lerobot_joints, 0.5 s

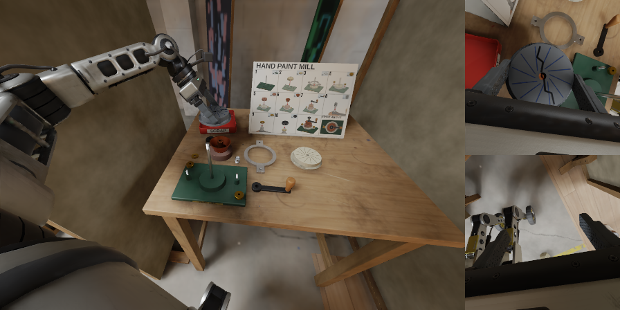R joints 17 131 -22 131 121 -66 20, 270 -380 155, 0 0 -100, 0 -100 0, 110. L joints 92 63 -83 82 -66 74 -45, 531 295 170, 25 -51 -82, -89 -45 1, 95. Torso joints 373. Base. Head 25 42. Camera 116 35 412, 67 31 -67, 42 -91 0
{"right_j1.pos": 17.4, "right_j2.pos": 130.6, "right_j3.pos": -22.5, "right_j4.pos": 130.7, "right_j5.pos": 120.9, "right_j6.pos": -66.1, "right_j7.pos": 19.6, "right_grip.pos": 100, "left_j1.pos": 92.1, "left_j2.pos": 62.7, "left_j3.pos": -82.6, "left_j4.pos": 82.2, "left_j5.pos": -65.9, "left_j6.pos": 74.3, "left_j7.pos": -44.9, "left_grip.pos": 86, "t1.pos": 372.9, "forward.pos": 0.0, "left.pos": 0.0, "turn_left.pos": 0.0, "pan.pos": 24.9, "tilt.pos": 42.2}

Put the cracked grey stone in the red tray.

{"right_j1.pos": 17.5, "right_j2.pos": 130.6, "right_j3.pos": -22.6, "right_j4.pos": 130.7, "right_j5.pos": 120.9, "right_j6.pos": -66.0, "right_j7.pos": 19.5, "right_grip.pos": 100, "left_j1.pos": 89.9, "left_j2.pos": 50.9, "left_j3.pos": -90.4, "left_j4.pos": 65.9, "left_j5.pos": -90.5, "left_j6.pos": 54.7, "left_j7.pos": 1.2, "left_grip.pos": 75, "t1.pos": 373.0, "forward.pos": 0.0, "left.pos": 0.0, "turn_left.pos": 0.0, "pan.pos": 24.9, "tilt.pos": 42.2}
